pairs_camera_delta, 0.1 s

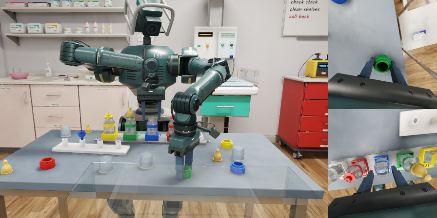R -51 30 977, 0 98 22, -100 1 -2, 50. L 61 187 712, 0 97 23, -53 20 -83, 44. Base. Camera 354, 1 -98 -22

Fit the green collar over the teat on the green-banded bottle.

R: position x=-20 y=-35 z=-22 rotation rx=+0.0 ry=+1.5 rz=+0.3 grip=-11 | L: position x=+0 y=+0 z=+0 rotation rx=-0.1 ry=+0.0 rz=+0.0 grip=-10
